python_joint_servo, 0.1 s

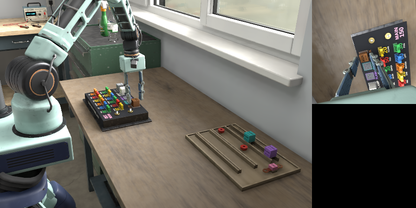R joints -23 43 22 94 -25 48 -33, 453 324 91, 3 -4 -100, -100 1 -3, 43. Torso joints 370. Base. Camera -14 -897 645, 38 83 -41, 91 -42 0
arm.servo_j([-0.404, 0.748, 0.388, 1.646, -0.431, 0.836, -0.568])
arm.gripper.move(0.043)
torso.move(0.370)
base.move(0.000, 0.000, 0.000)

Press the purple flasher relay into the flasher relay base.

arm.servo_j([-0.396, 0.719, 0.401, 1.639, -0.417, 0.871, -0.581])
